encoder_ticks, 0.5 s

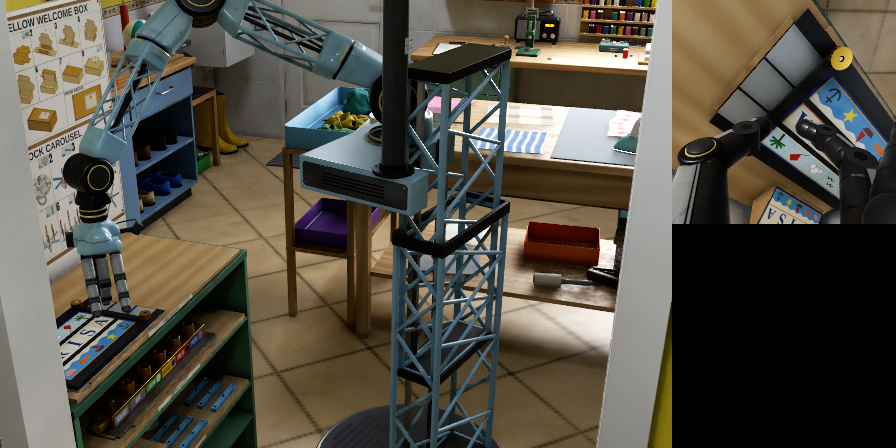R joints -33 59 31 94 -39 38 -66, 458 591 82, -4 4 -100, -85 52 5, 27, tips 0 -26 175, 30 122 159, 0 24 177, -30 124 158. Torso joints 688. Base. Camera -979 1643 978, 55 -74 -40, -80 -59 -1
1668,2719,2399,3115,1601,2480,1302,27,0,-26,175,30,122,159,0,24,177,-30,124,158,688,0,0,2048

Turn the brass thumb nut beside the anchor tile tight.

1701,2733,2511,3203,1410,2531,788,31,0,-28,176,30,125,157,0,26,178,-30,125,157,688,0,0,2048
